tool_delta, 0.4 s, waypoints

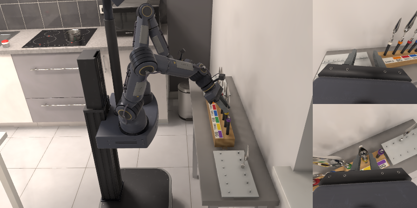R 290 761 1178, 61 75 -25, -39 1 -92, 25. L 236 772 1625, 93 22 -29, -30 0 -96, 50. Base. Camera 916, -3 52 85, 100 5 0

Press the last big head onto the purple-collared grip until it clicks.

R491516479498502501500 L500500500500500500500 B500500500
